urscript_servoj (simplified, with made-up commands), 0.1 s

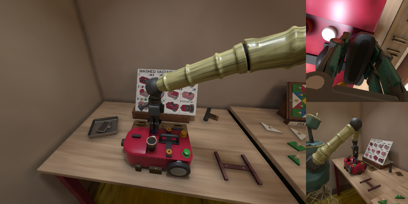R joints 130 7 62 107 -54 -62 -21, 580 174 191, 1 0 -100, 98 20 1, 34. Torso joints 590. Base. Camera 135 29 625, 81 28 -52, 33 -94 0
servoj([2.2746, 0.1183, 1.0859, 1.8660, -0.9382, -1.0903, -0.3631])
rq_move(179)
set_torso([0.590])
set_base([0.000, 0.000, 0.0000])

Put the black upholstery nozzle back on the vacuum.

servoj([2.2711, 0.1145, 1.0809, 1.8687, -0.9406, -1.0830, -0.3599])
rq_move(198)
set_base([0.000, 0.000, 0.0001])
